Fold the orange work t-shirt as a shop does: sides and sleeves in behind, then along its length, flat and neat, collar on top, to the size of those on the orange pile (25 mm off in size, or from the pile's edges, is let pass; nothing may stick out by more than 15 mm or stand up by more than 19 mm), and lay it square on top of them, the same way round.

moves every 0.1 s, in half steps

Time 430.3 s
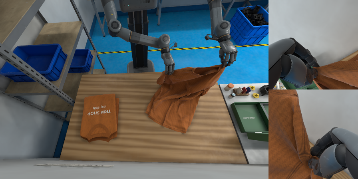C561 R547680384506593464515463408000t517545620i525559625m506559625r487552621e453629444 L627656378507585448489553584000t517452620i525440625m506441625r487448621e620609510

hold
hold
L499498501
hold
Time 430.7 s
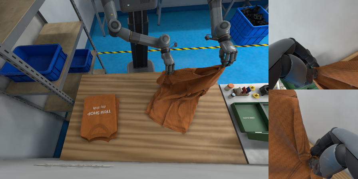C561 R547680384506593464515463408000t517545620i525559625m506559625r487552621e453629444 L627656378507585448489553584000t517452620i525440625m506441625r487448621e620610510

L499498501
hold
R499500501
hold
hold
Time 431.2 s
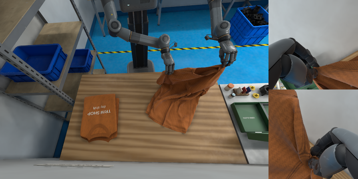C561 R547680384506593464515463408000t517545620i525559625m506559625r487552621e453629444 L627656378507585448489553584000t517452620i525440625m506441625r487448621e620609510

hold
hold
hold
hold
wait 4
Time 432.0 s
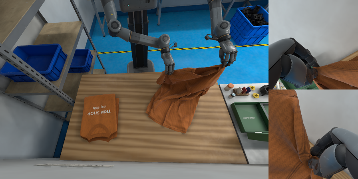C561 R547680384506593464515463408000t517545620i525559625m506559625r487552621e453629444 L627656378507585448489553584000t517452620i525440625m506441625r487448621e620609510

R493508504 L491510502499500501500
R486518508 L484520506499502501500
R480524508497500500500 L480526508
R480522508 L477528507500502500500
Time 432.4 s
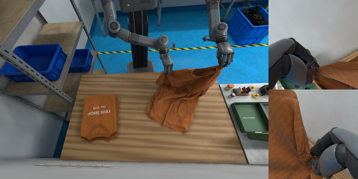C561 R545683385506593463515463408000t517545620i525559625m506559625r487552621e450631445 L625659379506585447490553584000t517452620i525440625m506441625r487448621e619614511

R476524509 L476530509500504500500
R473526512e476506500 L473532509500504500500
R471526513 L468536510500504500500
R467524511 L467536511
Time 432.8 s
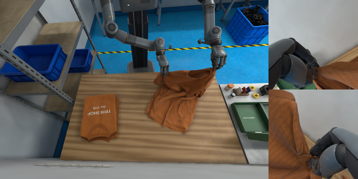C561 R540688387506592462515462409000t517545620i525559625m506559625r487552621e445632445 L619666381505585447492553584000t517452620i525440625m506441625r487448621e617621513

R464524514 L464536514500504500500
R461524514503500500500 L461538517500504500500
R460524515 L458538517501504501500e485528511
R458524517 L458540517501504501500e485526511
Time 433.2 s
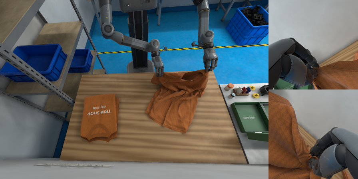C561 R530694390506593463515463408000t517545620i525559625m506559625r487552621e438635447 L610676384503585447494553585000t517452620i525440625m506441625r487448621e614628516

R455524516 L457540518500504500500
R455524516501500501500e462502505 L455542519500504500500
R454524518e462500505 L454540518501506501500
R451522518503500500500e459502508 L452540519503506500500
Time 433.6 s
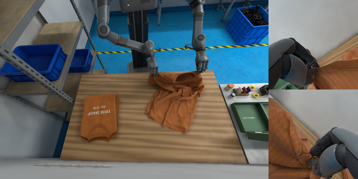C561 R521700394506593464515463408000t517545620i525559625m506559625r487552621e429636448 L600685388501585448497552585000t517452620i525440625m506441625r487448621e609636519

R450522516e456502511 L451542521503504500500
R451522518e460500512 L452542519501504501500
R451522518503500500500e460500512 L452542519503504500500
R451522518e461500514 L454540518501504499500
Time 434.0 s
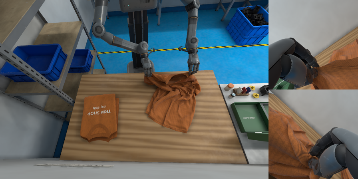C561 R511704397506593465516465408000t517545620i525559625m506559625r487552621e420636451 L591694392499586449499551586000t517452620i525440625m506441625r487448621e604642521

R451522518e461498514 L452544519503504500500
R452522519e464496514 L454544518
R453522516501500501500 L454542515503504500500
R453522516503500500500 L454542518503504500500
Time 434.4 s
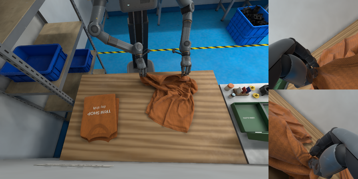C561 R499709402505594466516466407000t517545620i525559625m506559625r487552621e412635454 L579705396498587451502549587000t517452620i525440625m506441625r487448621e596650524

R454520515 L455540516503502500500
R455518516 L457538515503502500500
R458518517501500501500 L458536514504504499500
R457518515e474490510 L461536514
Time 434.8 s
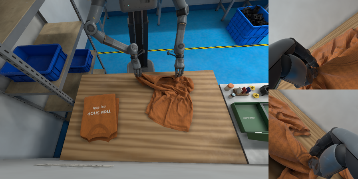C561 R489714405505594467516467407000t517545620i525559625m506559625r487552621e405635458 L569713400497589454505546588000t517452620i525440625m506441625r487448621e588655525

R458516514 L463536513503502500500
R461516514503500500500 L463536513506502500500
R464516514 L464530511506502500500
R465514513 L467530511503502500500
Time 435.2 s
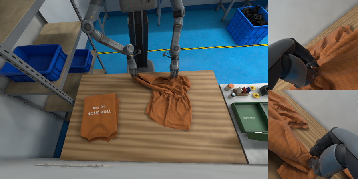C561 R481717408505595468516468407000t517545620i525559625m506559625r487552621e399633461 L562720402497590456506544590000t517452620i525440625m506441625r487448621e581659526

R468512510 L470528511503502500500
R468512510 L471526510504502499500e483508499
R473510509 L474522507e485506498
R478508509 L480520508503500500500e480506499
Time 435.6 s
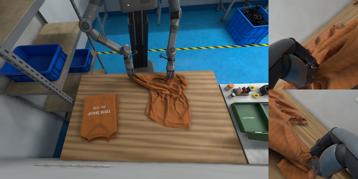C561 R474720411505595468516468407000t517545620i525559625m506559625r487552621e395632463 L555727405497591459507541591000t517452620i525440625m506441625r487448621e575661526

R488504505503500500500 L488512505e487504501
Le497502500
L500500500
R500500500
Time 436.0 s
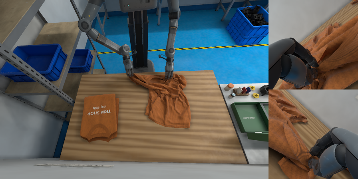C561 R472721411505595470516469406000t517545620i525559625m506559625r487552621e394631464 L553729406496591460507541591000t517452620i525440625m506441625r487448621e573662527

hold
hold
hold
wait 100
R498498507 L500498508
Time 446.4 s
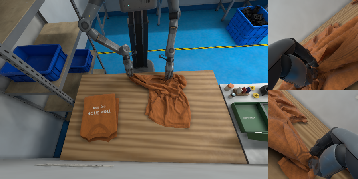C561 R472721411505595470516469406000t517545620i525559625m506559625r487552621e394631464 L553729405496591460507541591000t517452620i525440625m506441625r487448621e573662526

R498496513 L499494520
R496494517499500499500e496496501 L499494528499500499500
R498492521 L499494531
R496492522 L499494531
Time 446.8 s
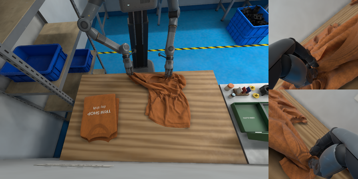C561 R472719415506595469516468406000t517545620i525559625m506559625r487552621e393631465 L553728411497591459507541591000t517452620i525440625m506441625r487448621e573661532

R495494527 L499496534
R495494527 L498496537
R495496527 L497498538
R495498527 L497500538
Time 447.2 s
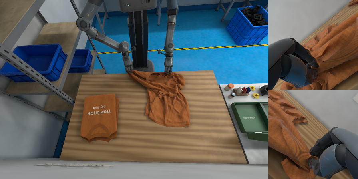C561 R471718420506595469516469406000t517545620i525559625m506559625r487552621e391630467 L553727418497591459507541591000t517452620i525440625m506441625r487448621e570660540

R493498528e495500507 L496502537
R493498528500502500500e494498505 L496504537
R492500527 L494504535503500500500
R493500528 L493506534
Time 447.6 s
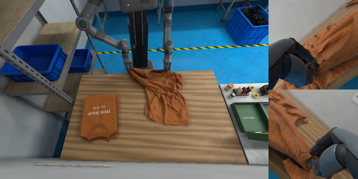C561 R469718427505595469515468406000t517545620i525559625m506559625r487552621e389630469 L551728427497592460507540591000t517452620i525440625m506441625r487448621e562659548

R495500527 L494508532
R493500522 L494510529503500500500
R492500521 L492508527
R495500518 L493508522501500499500
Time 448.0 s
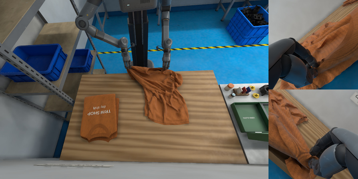C561 R468718432505595469515468406000t517545620i525559625m506559625r487552621e388631471 L550729434497592462508539592000t517452620i525440625m506441625r487448621e555658553

R495500515 L495508518501500499500
hold
L500502503
hold
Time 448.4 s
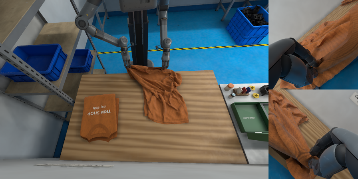C561 R467718434505595469515469406000t517545620i525559625m506559625r487552621e387631473 L549730436497592462508538592000t517452620i525440625m506441625r487448621e551657555

hold
hold
hold
hold
hold
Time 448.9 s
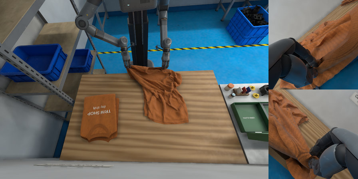C561 R467718434505595469515469406000t517545620i525559625m506559625r487552621e387631472 L549731436497593462508538592000t517452620i525440625m506441625r487448621e551657555

hold
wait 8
L500502503
L500504506501500501500t504478488i498521491m500511495r500498500
L500504508t501498498i499508496m500502497r499492500
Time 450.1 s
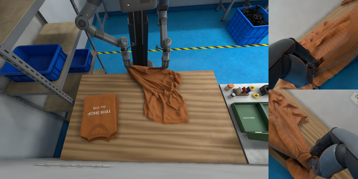C561 R467718434505595469515469406000t517545620i525559625m506559625r487552621e387631472 L549731437497593463508538592000t517452620i525440625m506441625r487448621e551657555

L501500510t500510503i500502499m500501499r499493500
L504492513501498499500t500520504i501495500m500494500r499492499
L505484514t500517504i500498500m500497500r500496500
L504478516503500500500t500515501i501492500m500493500r499492500
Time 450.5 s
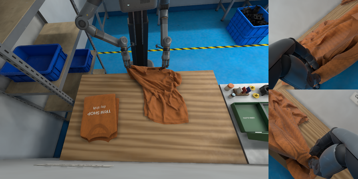C561 R467718434505595469515469406000t517545620i525559625m506559625r487552621e387631472 L549730439497593463507537593010t517465623i525439624m506438624r486440621e554656557

L505474514504502502500t500503500i500498500m500499500r500497500
L509474510506502500500t500505500i501494500m500494500r499493500
L510474505506500500500t500501500i500497500m500497500r500497500
L511474500507500499500t500507500i501492500m500492500r499492500
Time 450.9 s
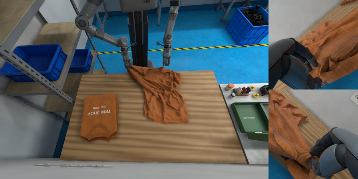C561 R468718434505595469515469406000t517545620i525559625m506559625r487552621e387631472 L552724442497594467507533594025t517474623i525432624m506432624r486432621e580649556

L511472498508502500500t500502500i500498500m500498500r500498500
R499500501 L514472495508502500500t500507500i501494500m500494500r499494500
L516474491508502500500t500502500i500498500m500498500r500498500
L519474488510504499500t500506500i501494500m500494500r499494500
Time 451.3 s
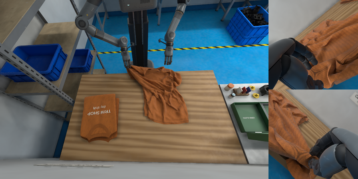C561 R467718434505595469515469406000t517545620i525559625m506559625r487552621e387631472 L555718440497596473508528596037t517480623i526426625m506427624r485426621e595642549

L518476487510504499500t500502500i500498500m500498500r500498500
L516478482509504498500t500504500i500497500m500496500r500496500
L518480481510504496500r500498500
L518480478510504499500
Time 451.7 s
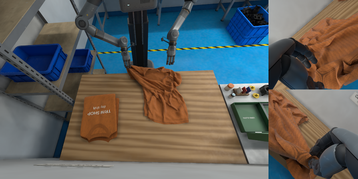C561 R467718434505595469515469406000t517545620i525559625m506559625r487552621e387631472 L558713437497598479511521597043t517483623i526423625m506423624r485423621e606635540

L518484475510504499500
L515488475507504499500
L511490479507504499500
L506492489
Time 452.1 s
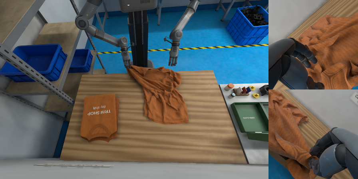C561 R467718434505595469515469406000t517545620i525559625m506559625r487552621e387631472 L562710432498599486515514598045t517484623i526423625m506422625r485422621e612629530

hold
hold
L500500500
hold
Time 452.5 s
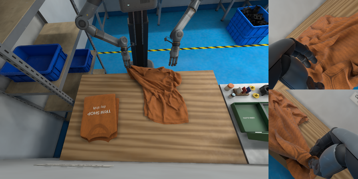C561 R467718434505595469515469406000t517545620i525559625m506559625r487552621e387631472 L563709432498599487515514598045t517484623i526423625m506422625r485422621e613629530

hold
L501504499497504500500m500501500
L503510497496506501500
L506516497496508501500
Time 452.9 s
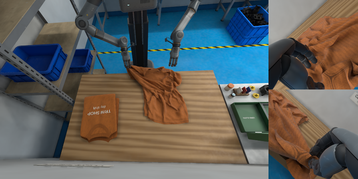C561 R467718434505595469515469406000t517545620i525559625m506559625r487552621e387631472 L563711431497599485518516597045t517484623i526423625m506423624r485422621e612629530

L506518497493510501500
L504520496493510501500
L504524496493510501500t500499500r500501500
L506526495493510501500
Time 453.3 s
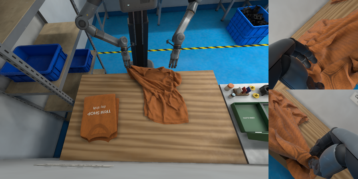C561 R467718434505595469515469406000t517545620i525559625m506559625r487552621e387631472 L564716430495598480525521594044t517484623i526423625m506423624r485422621e610633532

L504528496494508503500
L502528493494508503500
L500530494493508501500
L500530494493506501500i500501500
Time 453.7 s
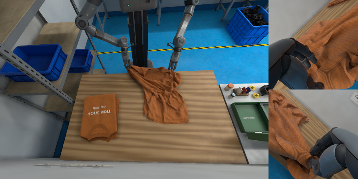C561 R467718434505595469515469406000t517545620i525559625m506559625r487552621e387631472 L565722429492597476531525592044t517484623i526423625m506423624r485423621e604639534

L500528492494504503500i500500501
L500526492497504503500t500496500i500502500m500501500
L499526493496504501500t500499500i500501500
L500524494
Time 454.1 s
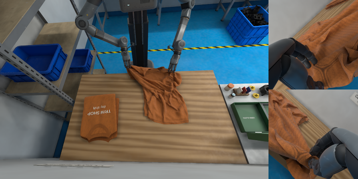C561 R467718434505595469515469406000t517545620i525559625m506559625r487552621e387631472 L564728427490596473533529590041t517482623i526424625m506424624r485423621e598645534

L499520496497502500500
hold
L500502500
hold
